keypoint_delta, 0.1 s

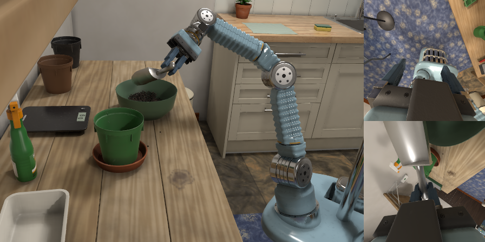R -19 357 999, -46 45 -77, 70 71 0, 21. L 540 477 494, 0 100 0, -80 0 60, 94. Camera 1420, 3 47 88, 100 -5 0

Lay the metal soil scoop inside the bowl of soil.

R499511501517522502488492503 L500500500500500500500500500
